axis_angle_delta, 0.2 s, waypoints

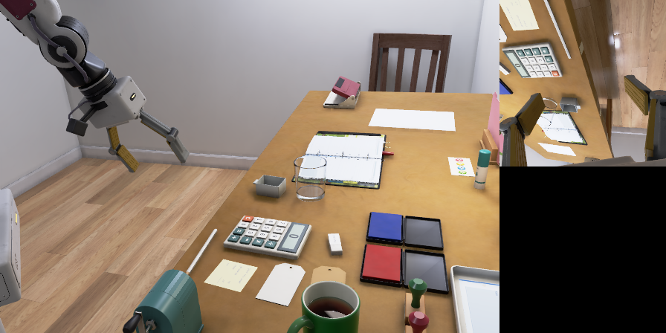R 431 21 186, 44 5 -90, -64 72 -27, 118. Camera 256 -791 519, 39 83 -41, 89 -45 -6

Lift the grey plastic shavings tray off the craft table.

position: 1.6 0.8 -0.3; rotation: -0.45 -0.48 0.76 6.0; gripper: 11.9
